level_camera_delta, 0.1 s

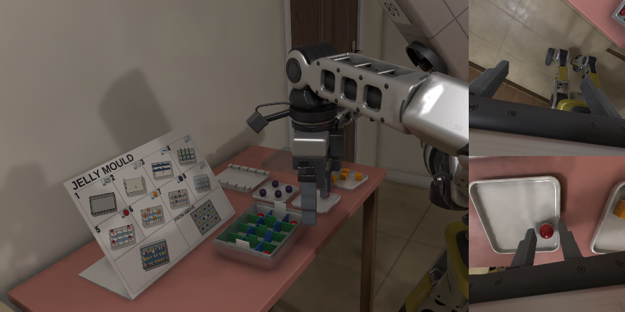R 227 621 1169, 0 100 0, 44 0 90, 34. L 99 332 605, 0 100 0, 29 0 96, 110. Base. Camera 647, -3 38 92, 100 8 0

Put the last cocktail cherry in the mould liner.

R500500500500500500486 L500500500 B500500500
